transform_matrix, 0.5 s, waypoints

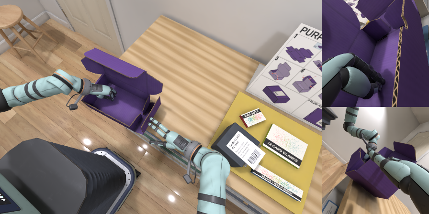R 432 -241 869, 6 53 -85, 9 84 53, 35, tips 63 74 69, 21 118 84, 4 126 88. L 451 49 814, 11 -10 -99, -72 68 -15, 0, tips 10 -37 101, 19 -40 105, 3 -42 104. Base. Camera 328 -293 1440, 32 20 -93, 56 -83 1
right matrix: -0.995 0.086 0.056 0.432 0.103 0.843 0.529 -0.241 -0.001 0.532 -0.847 0.869; gripper: 0.035; thumb: 0.063 0.074 0.069; index: 0.021 0.118 0.084; middle: 0.004 0.126 0.088
left matrix: -0.689 -0.717 0.109 0.451 -0.725 0.681 -0.103 0.049 0.000 -0.150 -0.989 0.814; gripper: 0.000; thumb: 0.010 -0.037 0.101; index: 0.019 -0.040 0.105; middle: 0.003 -0.042 0.104
base: 0.000 0.000 0.000

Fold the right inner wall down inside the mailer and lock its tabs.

right matrix: -0.995 0.087 0.055 0.432 0.103 0.843 0.528 -0.241 0.000 0.531 -0.847 0.868; gripper: 0.081; thumb: 0.015 -0.030 0.090; index: 0.018 0.110 0.090; middle: 0.004 0.111 0.091
left matrix: -0.689 -0.718 0.097 0.449 -0.724 0.682 -0.101 0.050 0.006 -0.140 -0.990 0.805; thumb: 0.010 -0.037 0.100; index: 0.018 -0.039 0.104; middle: 0.003 -0.041 0.105
